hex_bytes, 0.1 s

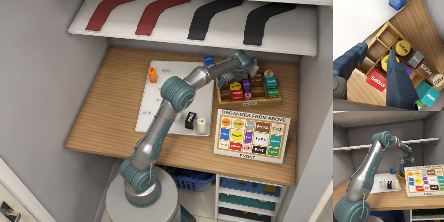R 196 1432 1265, -10 93 35, 90 -7 43, 51. Base. Camera 1526, -7 79 61, 100 9 0

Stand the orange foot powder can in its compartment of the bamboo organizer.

8CF6FC87783E75864D6E4800800800
